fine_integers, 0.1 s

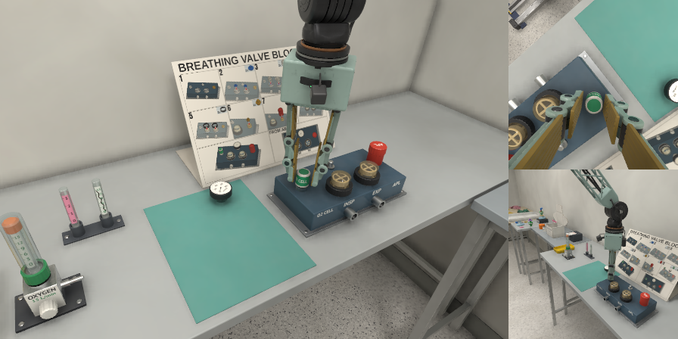R 817 -257 98, 0 0 -100, 73 69 0, 38. Base. Camera 367 147 512, 70 -43 -57, -50 -86 4
81662,-25675,9803,-12450,-28832,36,3774,0,0,0

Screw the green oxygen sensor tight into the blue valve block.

81653,-25675,9819,-12450,-28832,36,2174,5,-7,-3
